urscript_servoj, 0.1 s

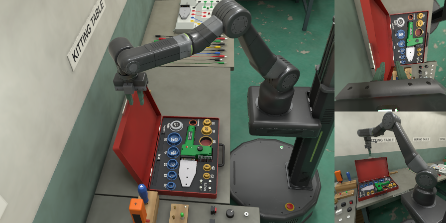R joints -33 43 43 1 96 -56, 610 281 349, -5 0 -100, -100 2 5, 30. Torso joints 435. Base. Camera 313 1118 1191, 15 -68 -72, -99 -12 -9
servoj([-0.5688, 0.7569, 0.7511, 0.0231, 1.6724, -0.9796])
rq_move(186)
set_torso([0.435])
set_base([0.000, 0.000, 0.0000])

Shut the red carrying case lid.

servoj([-0.5164, 0.8479, 0.5918, 0.0353, 1.7528, -1.0356])
